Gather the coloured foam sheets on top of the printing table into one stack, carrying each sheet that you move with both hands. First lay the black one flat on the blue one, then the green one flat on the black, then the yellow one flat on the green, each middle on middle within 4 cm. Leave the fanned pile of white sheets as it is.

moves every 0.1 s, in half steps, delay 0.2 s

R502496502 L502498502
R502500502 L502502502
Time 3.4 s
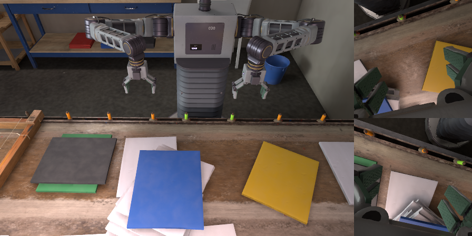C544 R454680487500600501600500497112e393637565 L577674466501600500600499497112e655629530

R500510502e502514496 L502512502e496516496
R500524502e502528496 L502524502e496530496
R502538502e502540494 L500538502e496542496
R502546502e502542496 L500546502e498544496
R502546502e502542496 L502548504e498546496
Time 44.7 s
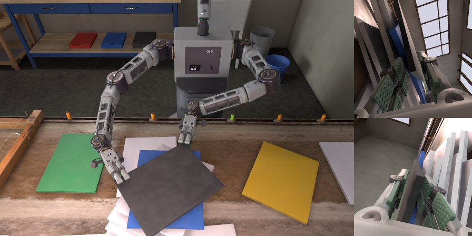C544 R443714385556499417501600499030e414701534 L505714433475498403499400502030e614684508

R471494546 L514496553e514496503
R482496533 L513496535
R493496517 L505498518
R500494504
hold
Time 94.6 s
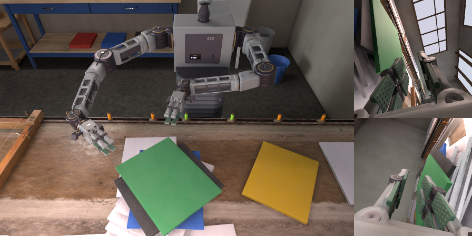C544 R428690409573499432501600499030e401674548 L490689448473499404499400502030e606673508

hold
hold
hold
R517492509496502506500 L516496501500504498500
R535492511493502513503 L532498498500508496503
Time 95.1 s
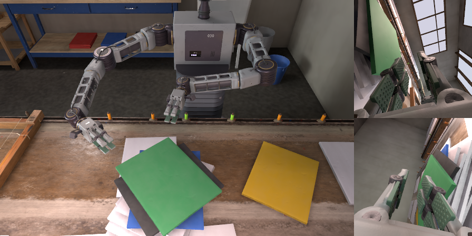C544 R428687409573499432501600499030e401671547 L490686448473499404499400502030e605670508

R561490515491504519500 L556500492500512494500
R582488520490506525506 L575504486499516492505e591482515
R598488527486504529500 L591506481497520488500e606474524
R605490530486504531503 L597508481497522484503
R611496532488504529500 L603514480499522480500
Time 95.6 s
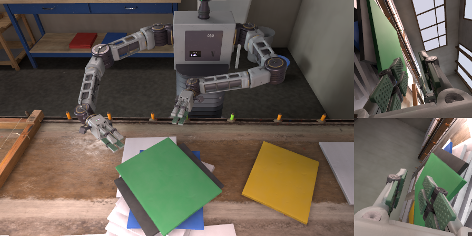C544 R437687411571503430491599495035e398669553 L498687446466500406495400502034e620668509

R617490531486504527504 L607514478496522476500e606476552
R623498533488504525500 L611518478496522474500e599474559
R623500535490504523503 L611520478496520472505e589480562
R623508535493504519500 L613524478494518472500e579488562
R621508531495504516503 L610522476494518470503e569488561
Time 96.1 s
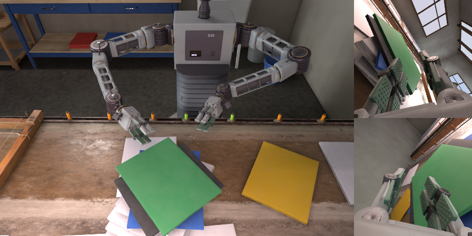C544 R469685419565513425462591483043e395666556 L528692440447506415476403508038e650661522

R623514529495504514500 L608522476494520470500e558494558
R622518527497506512500 L610522476494520470504
R622524527499508510500 L612524476492518469500
R620526525499508508505 L608524476492518471503
R620532523499508508500 L610524476492518471500
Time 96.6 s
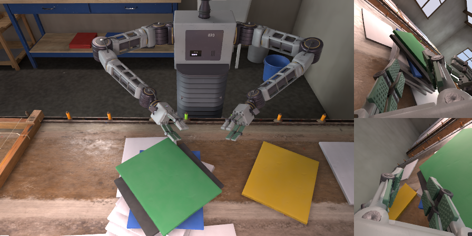C544 R498689426560518422450584480049e402657546 L555698434437516424456412518048e668659539

R618534521501508510503 L610526476492518471503
R618536521501508510500 L608524476492518473500e512538521
R616540519501508510503 L608526476494518472503e505524512
R614542520501508512500 L607524476494516474500e500514502
R612542520503508514500 L605528476496516474503e493512490
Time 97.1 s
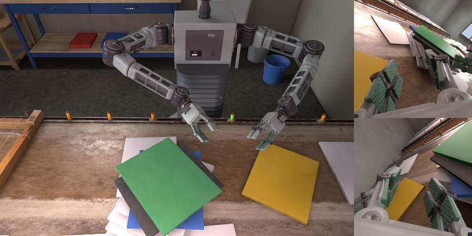C544 R534699432552523418440578484057e421654528 L588707426431530435437431535056e676669550

R610546520503508516500e617512453 L601528476496516476500e489510485
R606544518503506518505e611538462 L599530477498514476503
R604550520504504522500e604570470 L601536476498512474500
R606548520504504524500e601592482 L600538474498512474500
R604552522506502528500e604602494 L599544479500510474500
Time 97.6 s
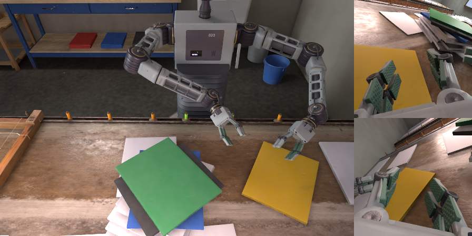C544 R564712436542531415429570490065e451657514 L617715419430544444429448548065e676672550

R602550524506500530500e609598506 L597542479500510472500
R596550525506496532504e609576514 L591544481500510472504
R586544524506494532500 L579542482502508476500
R566532519506494526500 L561532485502506480500
R543522515503496518500 L539522491501504484500
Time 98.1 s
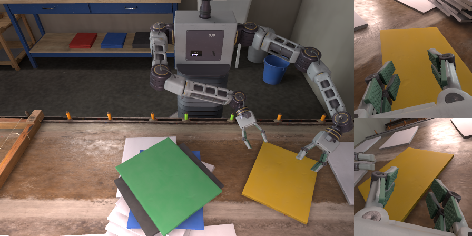C544 R593726442531546417413549494069e479680513 L644728413436560451425466556069e669674540

R521510508503498510500 L520510497499502490500
R506500504
R498496502500498500500
hold
hold
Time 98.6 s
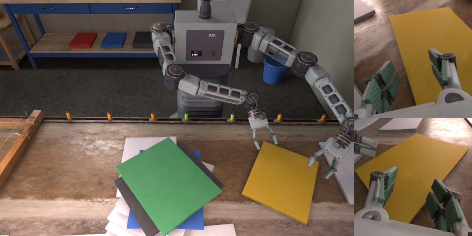C544 R604732445526553419407535493069e493680515 L654734410441567454424474559069e662675533

hold
R498496500
R496496498 L494494504
hold
R496498500
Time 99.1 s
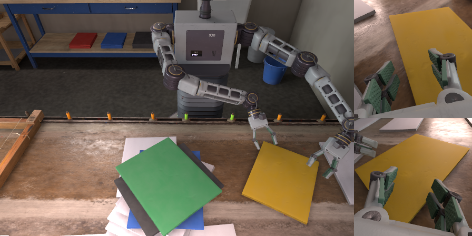C544 R604732444527553419407535492069e493680515 L654734410442567454423474559069e662675533

hold
hold
L496496504
L494498504
L492502505
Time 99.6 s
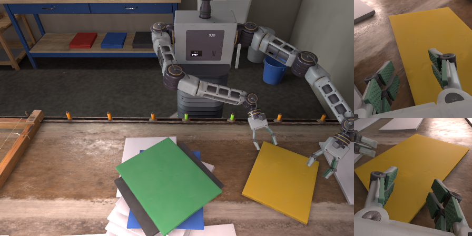C544 R604733444527553419407535492069e493680515 L654734410442567454423474559069e662675534

L492504507
L492504507
L492504505
L492504505
R496496502 L494504504
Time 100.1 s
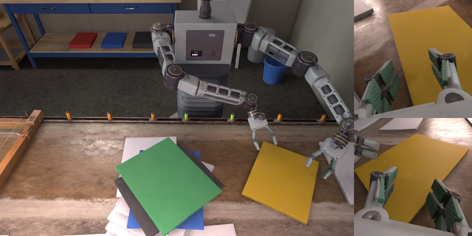C544 R604733444527553419407535492069e493680515 L653736411442567454423474559069e663676534

L498504504
L498504504
L498504504
L496504502
L496504502
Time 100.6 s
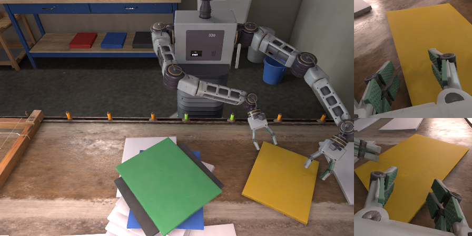C544 R604732444527553419407535492069e492680515 L652738411442567454423474559069e663677534

L496504504
L498504504
L498496504
hold
hold
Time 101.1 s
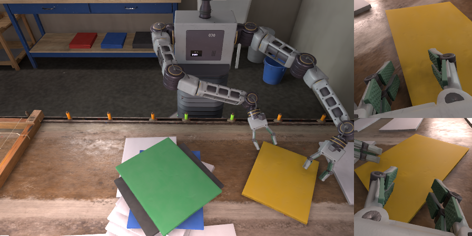C544 R604732444527553419407535492069e492680515 L652739411442567453423474559069e662678534

hold
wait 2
L492494507
L489492509
hold
hold
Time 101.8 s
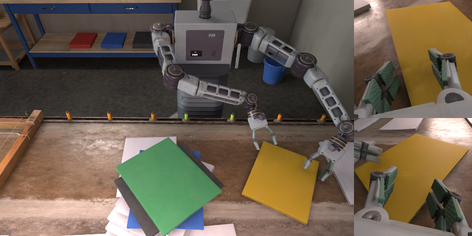C544 R604733444527553420407535492069e492680515 L651739411442567454423474559069e662677534

L496496504
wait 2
R496500500
R496504498
R496508498
R496508500
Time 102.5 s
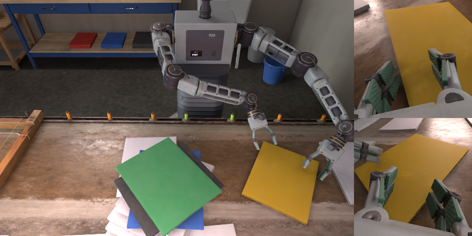C544 R604733444527553419407535492069e492680515 L651739412442567454423474559069e663677535

R496506500
R496506498
R498506500
R498506502
R498506502
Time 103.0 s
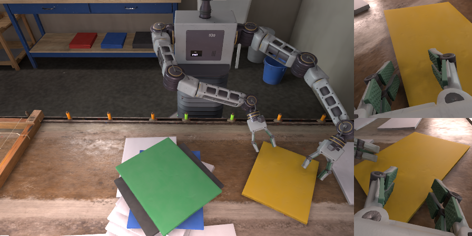C544 R603736443527553419407535492069e492682515 L651739412442567454423474559069e663677535

R498506502
R498506502
R496506502
R496506502
R498506502
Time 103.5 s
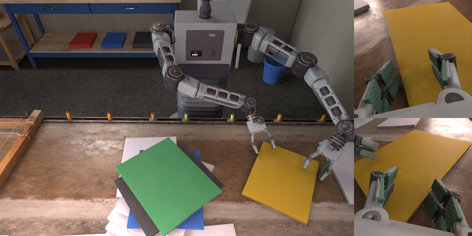C544 R603738443527553420407535492069e493683516 L651739412442567454423474559069e663677535

R498496502
hold
hold
hold
hold
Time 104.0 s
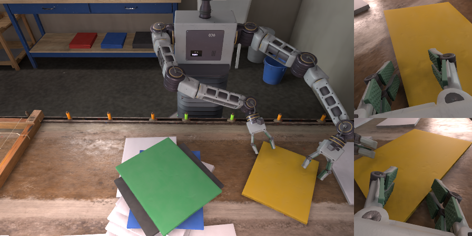C544 R603739443527553419407535492069e493684516 L651739412442567454423474559069e663677535

hold
R502496500
R506496498 L496496504
R506496498 L494496506
R504496500 L494496506
R504496500 L492496505
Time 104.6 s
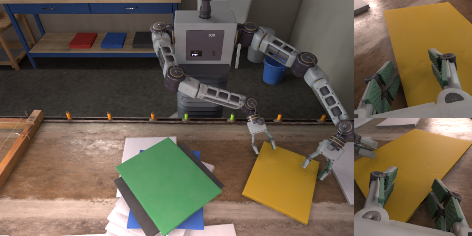C544 R604739442527553419407535492069e494684516 L651739412442567454423474559069e663677535

R504496500 L492494505
R504496500 L490494507
R504496498
R506496498 L490496507
L488496507
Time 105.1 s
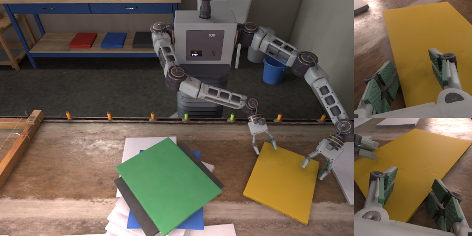C544 R605739442526553420407535493070e495684516 L650739412442567453423475559070e664677536

R506496500
R506496498 L488496507
R506496498 L486496507
R506496498
R506496500 L486496505
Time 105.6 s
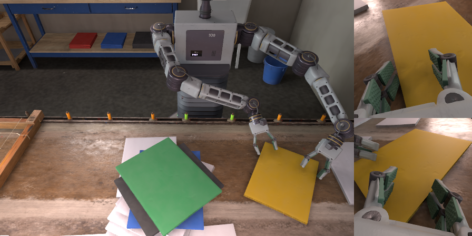C544 R605739442526554420406535493070e497684517 L650739413443567453423475559070e665677537

R506496500 L486494505
R506496500
hold
L490496505
hold
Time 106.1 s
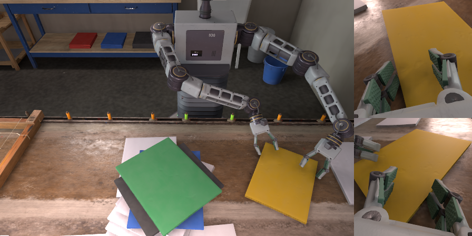C544 R606739441525554419406534493070e498684517 L649739413443567453423475559070e666676538

hold
R500496506 L491494511
R497494516500500498500 L487494519500502502500
R495494535 L484494533500504502500
R494492553500502498500 L478492550500506502500
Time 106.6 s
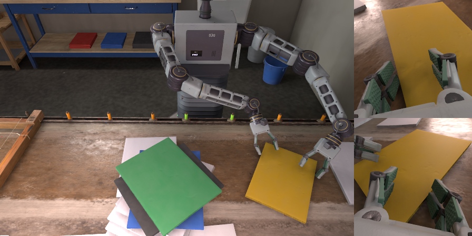C544 R606739442526553419406535493070e498684517 L648739414442567453423475559070e667676538

R493494567502504498500 L475492562500506502500
R491494573502504500500 L471494568502506502500
R492496575502504500500 L471496570502508502500
R491498571502504498500 L471496570502508502500
R491498563502504498500e498504500 L473496564500508504500
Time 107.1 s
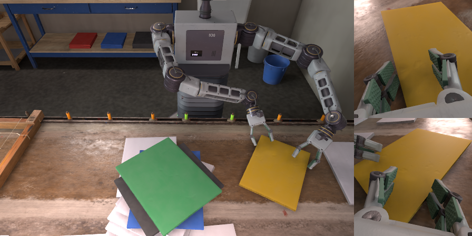C544 R604738457523555420406534497070e493684516 L644739428441567455425476562070e675674550

R494500555e500500500 L474498554
R497498538500502498500 L481498538502504504500
R500498522 L484500525
R503498512
R502498506 L491498509502504502500
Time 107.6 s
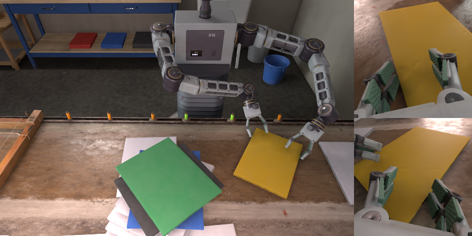C544 R602739470520556419406534501070e492685516 L640739440439567457428476565070e682672562

hold
L492498505
hold
R500492504 L492494505
R500488506 L492490507
R501480514 L491484515
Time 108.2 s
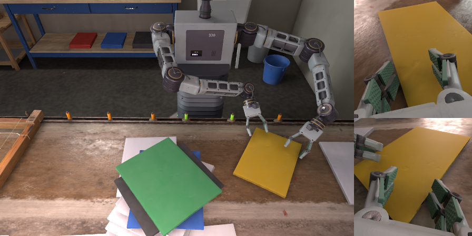C544 R602739471520556419406535501070e492685516 L639739441439567458429475565070e682672562

R500476524500500498500 L490480523502502502500
R501480538 L487482535
R500488548500502498500 L485488543500504502500
R500492558 L482494552500506502500
R501494562500502498500 L482496557500506502500
